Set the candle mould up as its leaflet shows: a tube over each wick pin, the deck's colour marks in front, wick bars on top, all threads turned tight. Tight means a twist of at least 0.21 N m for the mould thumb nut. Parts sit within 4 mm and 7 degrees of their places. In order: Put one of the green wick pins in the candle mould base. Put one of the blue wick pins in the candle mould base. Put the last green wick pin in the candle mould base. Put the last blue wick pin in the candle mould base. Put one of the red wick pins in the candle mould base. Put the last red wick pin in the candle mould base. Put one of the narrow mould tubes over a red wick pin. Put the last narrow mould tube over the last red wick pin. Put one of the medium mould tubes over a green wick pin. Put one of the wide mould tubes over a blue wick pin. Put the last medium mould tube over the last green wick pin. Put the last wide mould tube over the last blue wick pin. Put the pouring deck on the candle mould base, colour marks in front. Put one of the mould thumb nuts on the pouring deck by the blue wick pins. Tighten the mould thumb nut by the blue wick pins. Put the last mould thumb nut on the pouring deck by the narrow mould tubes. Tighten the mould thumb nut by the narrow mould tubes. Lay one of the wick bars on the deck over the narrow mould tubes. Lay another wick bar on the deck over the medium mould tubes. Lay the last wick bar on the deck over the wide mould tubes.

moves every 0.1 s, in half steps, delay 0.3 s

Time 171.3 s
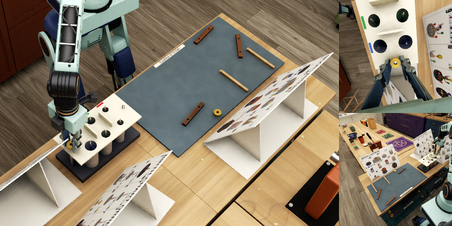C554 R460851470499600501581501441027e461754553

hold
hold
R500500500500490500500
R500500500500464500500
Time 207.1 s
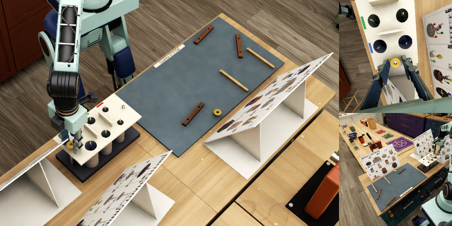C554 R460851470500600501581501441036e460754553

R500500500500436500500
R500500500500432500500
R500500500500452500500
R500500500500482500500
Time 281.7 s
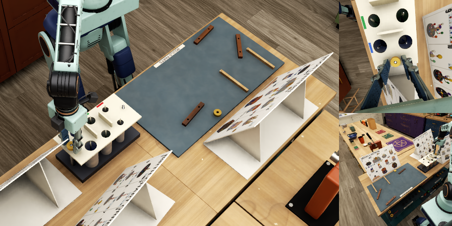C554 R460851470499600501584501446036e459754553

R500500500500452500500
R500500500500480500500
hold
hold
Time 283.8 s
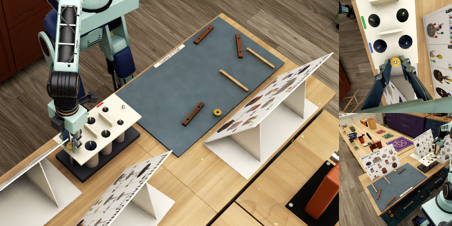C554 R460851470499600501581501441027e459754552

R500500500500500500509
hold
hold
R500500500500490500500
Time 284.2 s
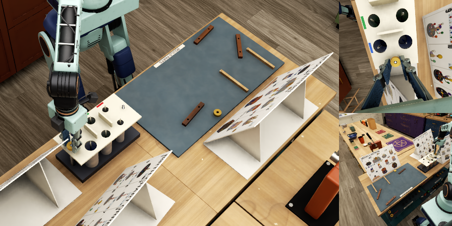C554 R460851470499600501581501441035e459754552

R500500500500464500500
R500500500500442500500
R500500500500432500500
R500500500500440500500e492500502
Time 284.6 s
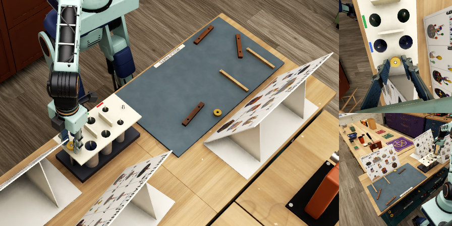C554 R460851470499600501587501451036e458754552

R500500500500466500500
hold
hold
R500500500500500498484
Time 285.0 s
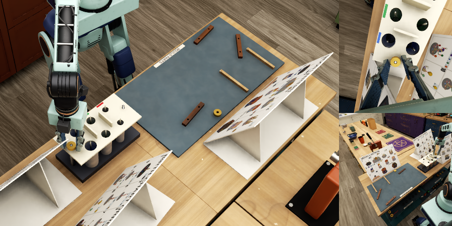C554 R460851470499600501599501489036e457754552

hold
R500500500500500500500
hold
hold
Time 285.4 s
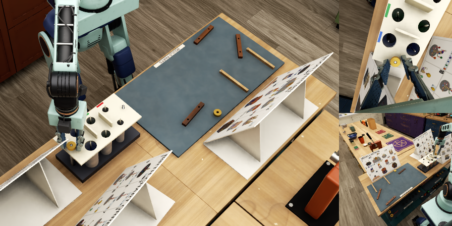C554 R460851470500600501599500490028e456754552

R500500500500520500500
R500500500500550500504
R500500500500564500500
R500500500500566500500
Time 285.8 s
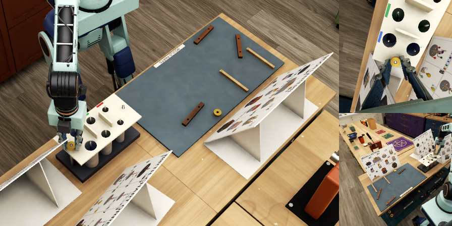C554 R460851470500600501599500483027e457754553

R500500500500550500500
hold
hold
R500500500500500500510
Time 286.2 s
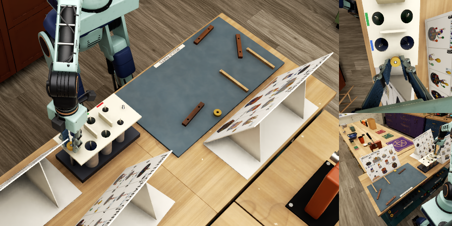C554 R460851470500600501582500442027e459754553

R500500500500500500509
hold
hold
hold
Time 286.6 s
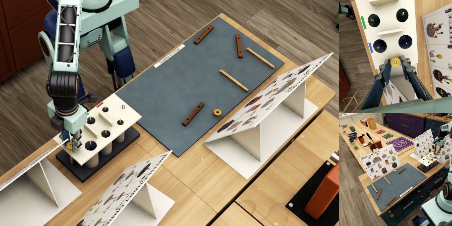C554 R460851470500600501581500441036e459754553

R500500500500480500500
R500500500500450500500
R500500500500434500500
R500500500500432500500
R500500500500454500500
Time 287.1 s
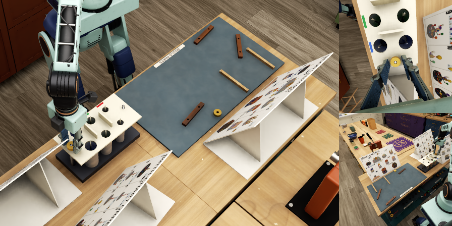C554 R460851470500600501587500450036e458754553

R500500500500480500500
R500500500500496500500
hold
R500500500500500500484
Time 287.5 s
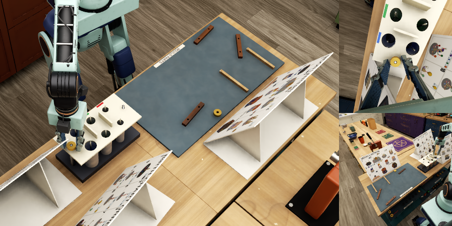C554 R460851470500600501599500489036e456754552

hold
hold
hold
R500500500500502500500
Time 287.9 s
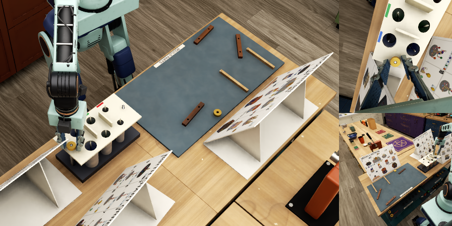C554 R460851470500600501599500490028e456754552

R500500500500522500500
R500500500500548500500
R500500500500564500500
R500500500500568500500
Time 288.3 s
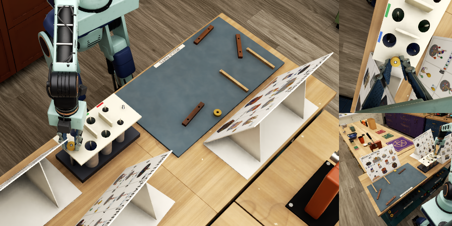C554 R460851470500600501599501483025e456754552

R500500500500548500500
R500500500500520500500
hold
hold
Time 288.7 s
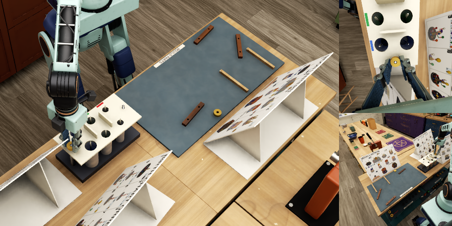C554 R460851470500600501582501443025e459754553

R500500500500500500510
hold
hold
hold
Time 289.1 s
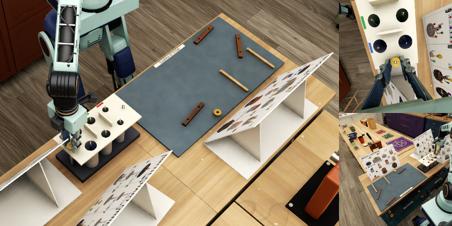C554 R460851470500600501581501441025e459754553

R500500500500490500500
R500500500500464500500
R500500500500442500500
R500500500500432500500e492500502
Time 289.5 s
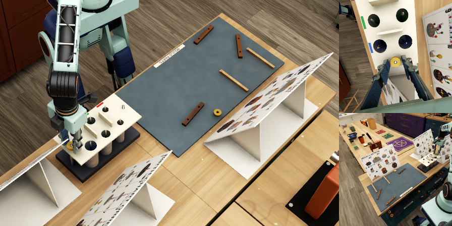C554 R460851470500600501582501443036e459754553

R500500500500438500500
R502498500500466500500
hold
R500500500
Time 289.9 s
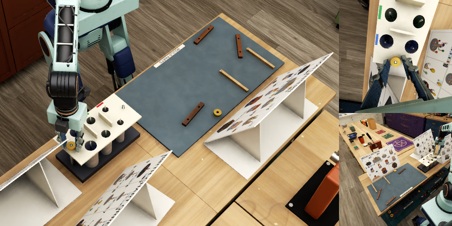C554 R460851470500600501599500485036e457754553

hold
R500500500500500500485
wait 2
R500500500
hold
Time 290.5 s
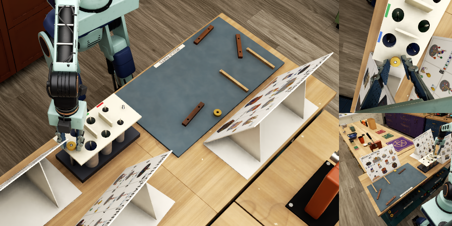C554 R460851470500600501599500490032e456754553

R500500500500500500493
R500500500500508500504
R500500500500534500500
R500500500500560500500
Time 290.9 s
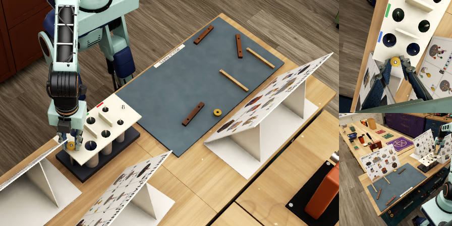C554 R460851470500600501599501490027e456754553

R500500500500570500500
R500500500500558500500
R500500500500532500500
hold
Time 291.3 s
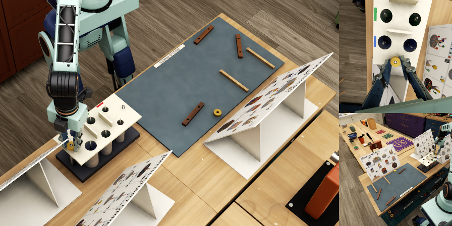C554 R460851470500600501588501453027e459754553

hold
R500500500500500500510
R500500500500500500509
hold
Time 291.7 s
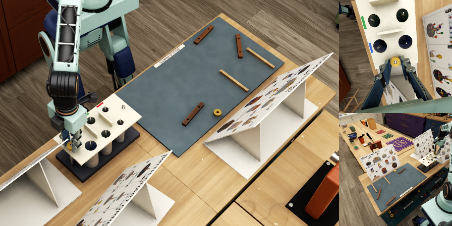C554 R460851470500600501581501441027e460754553

hold
hold
R500500500500480500500
R500500500500450500500
R500500500500434500500
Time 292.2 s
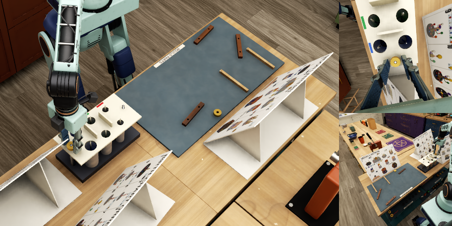C554 R460851470500600501581501441036e460754553

R500500500500434500500
R500500500500452500500
hold
hold
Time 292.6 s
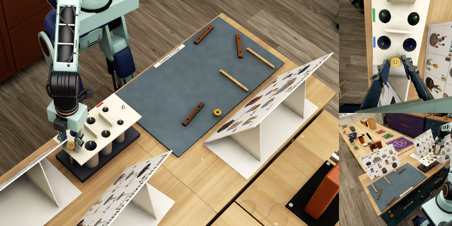C554 R460851470500600501597501475036e457754553

R500500500500500500485
hold
hold
R500500500
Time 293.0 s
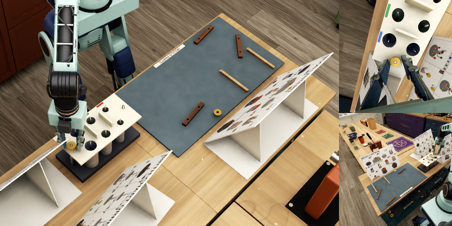C554 R460851470500600501599501490036e456754552

R500500500500502500500
R500500500500522500493
R500500500500548500500
R500500500500564500500
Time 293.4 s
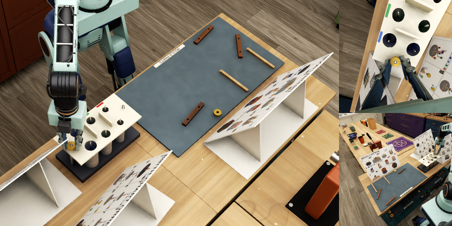C554 R460851470500600501599501490027e456754552

R500500500500568500504
R500500500500548500500
R500500500500518500500
hold
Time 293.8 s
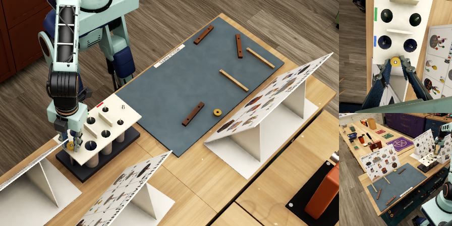C554 R460851470500600501589501454027e459754553

hold
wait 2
R500500500500500500510
R500500500500500500509
hold
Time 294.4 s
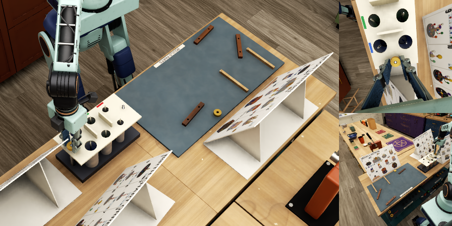C554 R460851470500600501581501441027e459754553

hold
R500500500500492500500
R500500500500466500500
R500500500500442500500
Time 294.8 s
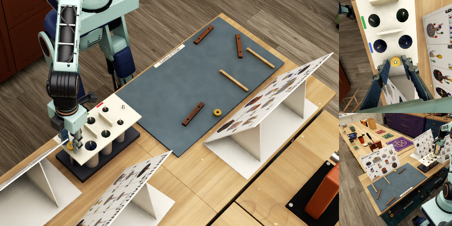C554 R460851470500600501581501441036e459754553

R500500500500432500500
R500500500500438500500
R500500500500466500500
hold
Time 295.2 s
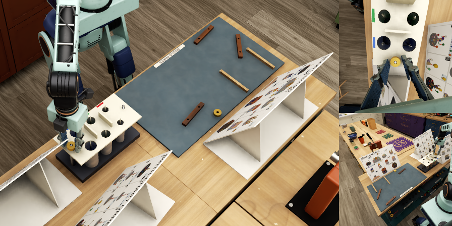C554 R460851470500600501597501475036e457754552

hold
R500500500500500500481
hold
hold
hold
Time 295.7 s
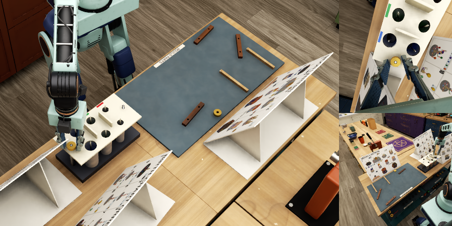C554 R460851470499600501599501490036e456754552

hold
hold
R500500500500510500500
R500500500500536500500
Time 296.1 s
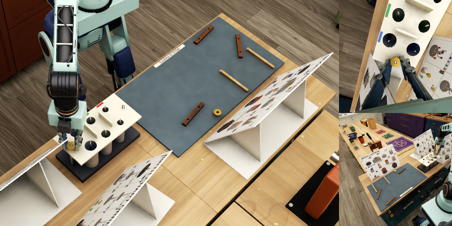C554 R460851470499600501599501490025e456754552

R500500500500558500500e520496503
R500500500500566500500
R500500500500560500500
R500500500500536500500
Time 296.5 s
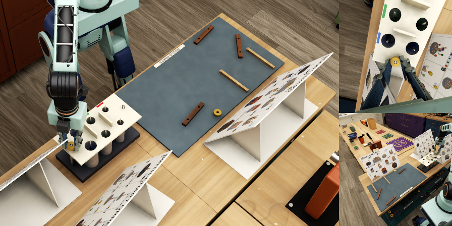C554 R460851470500600501596501472025e458754552

hold
hold
R500500500500502500512
hold
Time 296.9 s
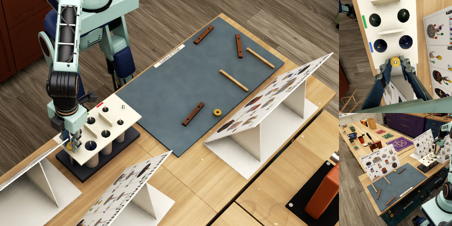C554 R460851470500600501581501442025e460754553

hold
hold
R500498500500500500505
R502484502
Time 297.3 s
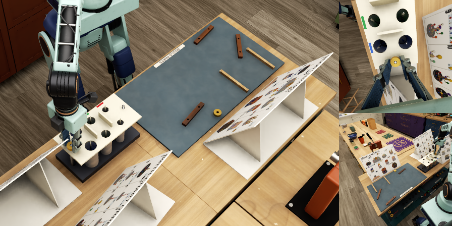C554 R460851470500600501581500441037e460754553

R508464504500502500500
R526448513500510500500
R547446523500518500500
R569454534500526502500
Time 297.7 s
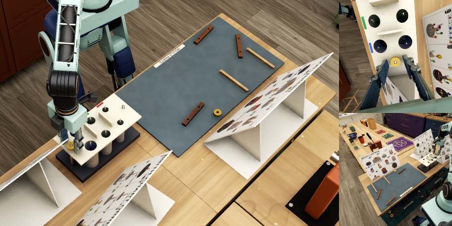C554 R461849470500600501581500441043e460752554

R583466540500532502500
R591482545502534500500
R593494545502536498500
R591500545500536500500
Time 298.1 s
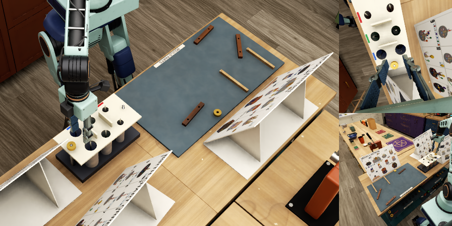C554 R472838476499600500570500429043e467745561

R591502545500536500500
R591508545502534498500
R589518545502534498500
R591526545502536500500
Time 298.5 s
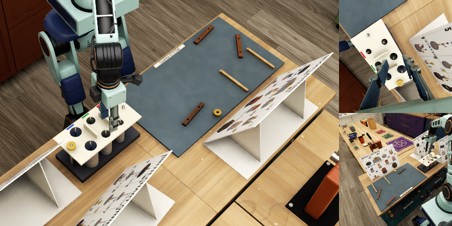C554 R492837486499600500549500413043e475740568

R589530545500534500500
R591536545500534500500
R587536542502534498500
R587534542502534498500
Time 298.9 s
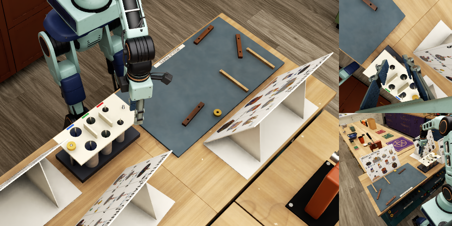C554 R512841496499600500524501403043e484740572

R587534544500534500500
R587534544500532500500e554516516
R589536545500534498500
R587536542500534498500
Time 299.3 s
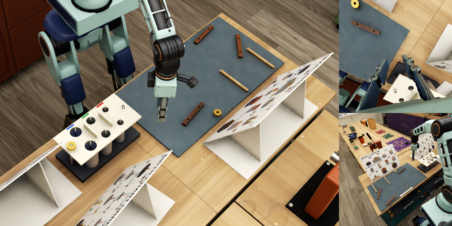C554 R531849505499600501498501400043e494742574

R587534542500534500500
R587534544500534500500
R587536544500534500500
R583534542500532498500
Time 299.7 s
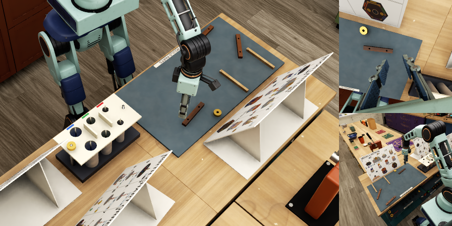C554 R550857515499600501473501404043e506747577

R577530538500530498500
R561524530500524498500
R547520525500518498500
R528512515500510500500
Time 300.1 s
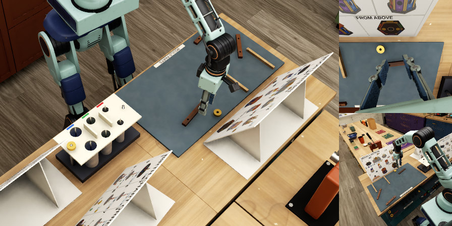C554 R568864525499600501450500414043e517754580

R510502504500504500500
hold
hold
R498522498
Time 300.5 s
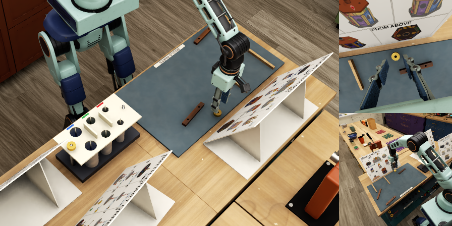C554 R577867529499600501440500420043e522758582

R498542498
R498548498
R500540498
R500530500
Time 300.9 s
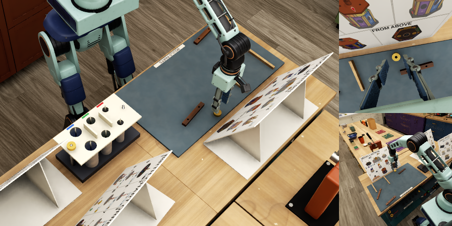C554 R577871529499600501440500420043e522759581

R500516500
hold
hold
R500500500498500500480
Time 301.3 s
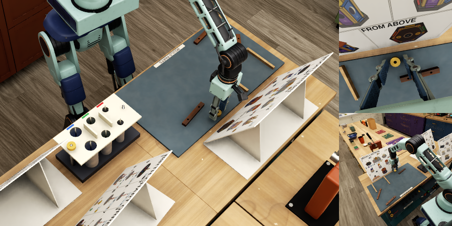C554 R577878528499600501440500420043e524762579

hold
R500500502500500500500
R500500500
R500500500
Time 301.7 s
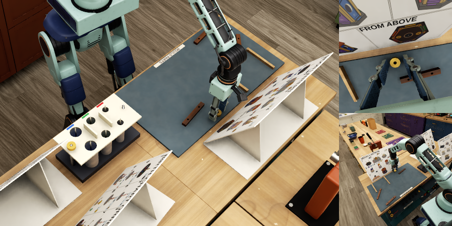C554 R576879528499600500440500420039e524762580

hold
R500496500500500500496
R500478500
R500458500
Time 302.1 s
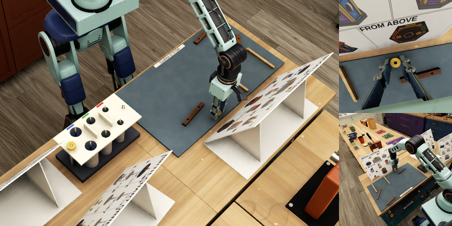C554 R576879528499600500440500420026e524762580

R500450500
R500456500
R500474500
hold
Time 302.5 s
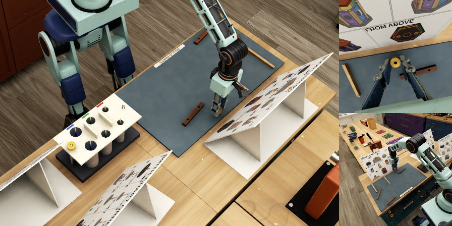C554 R576871528500600500440500420026e522759581

hold
hold
R482494493
R460486489
R436476482
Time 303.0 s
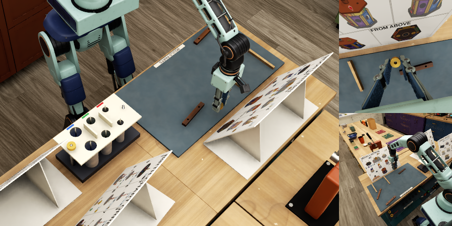C554 R576868528499600500440500420026e521757582

R421470478
R415468478
R411468475
R409468475e458468505
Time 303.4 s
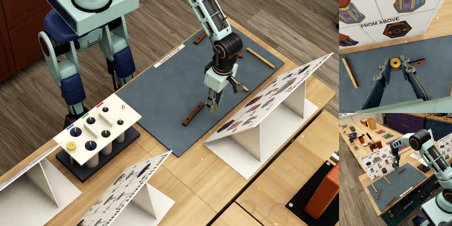C554 R566865526500600500440500420026e514750581

R409468475
R411468477
R409468475
R409468475
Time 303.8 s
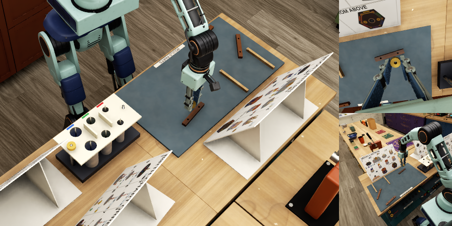C554 R547858520500600501440500420026e503742582

R409468475500500502500
R409472475
R411476475
R415480476
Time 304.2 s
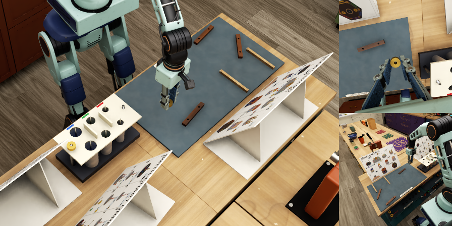C554 R527851515500600501440500420026e493737583

R423486480
R438492484
R456494487500500502500
R478496493
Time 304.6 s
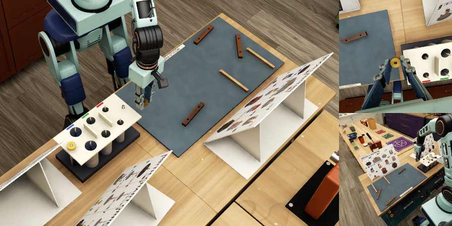C554 R508846510500600501440500420026e485734583

R492498498
hold
hold
R490504508
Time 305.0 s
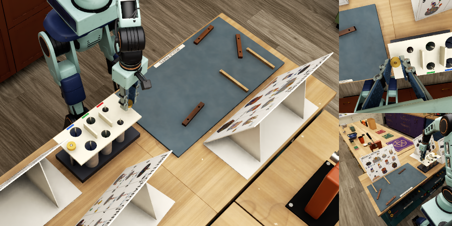C554 R500845508499600501440500420026e483734582

R478510515
R480514513
R492516508
R500518502
